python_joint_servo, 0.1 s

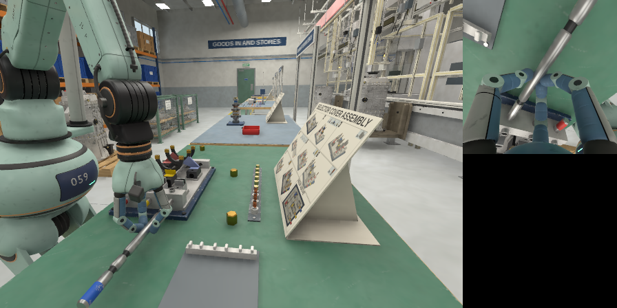R joints 25 39 111 2 25 154, 409 -202 848, -1 -2 -100, -100 1 1, 8, tips 0 -19 146, 6 6 141, -5 6 141. Torso joints 305. Base. Camera 646 -556 1120, -14 95 -29, 99 14 -2
arm.servo_j([0.430, 0.679, 1.930, 0.039, 0.444, 2.686])
arm.gripper.move(0.008)
arm.move_thumb(0.000, -0.019, 0.146)
arm.move_index(0.006, 0.006, 0.141)
arm.move_middle(-0.005, 0.006, 0.141)
torso.move(0.305)
base.move(0.000, 0.000, 0.000)

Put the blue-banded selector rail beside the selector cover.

arm.servo_j([0.370, 0.656, 1.976, 0.033, 0.420, 2.752])
arm.gripper.move(0.000)
arm.move_thumb(0.000, 0.003, 0.134)
arm.move_index(-0.010, -0.006, 0.128)
arm.move_middle(0.010, -0.006, 0.128)
